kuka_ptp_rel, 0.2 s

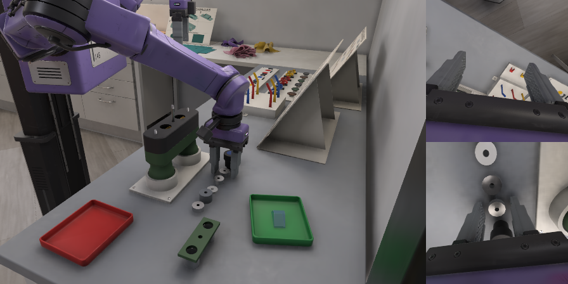R joints 115 46 42 97 -55 -70 -12, 518 -273 866, 0 0 -100, -95 31 0, 42. L joints 142 40 68 124 100 99 -137, 345 98 1114, 0 0 -100, 0 100 0, 94. Torso joints 752. Base. Camera 546 -909 1269, -8 89 -46, 99 10 2

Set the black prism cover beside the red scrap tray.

R: PTP_REL {A1 4.30, A2 0.85, A3 -0.05, A4 1.40, A5 3.33, A6 -3.82, A7 0.76}
L: PTP_REL {A1 0.04, A2 0.08, A3 0.01, A4 0.10, A5 0.00, A6 0.00, A7 0.03}
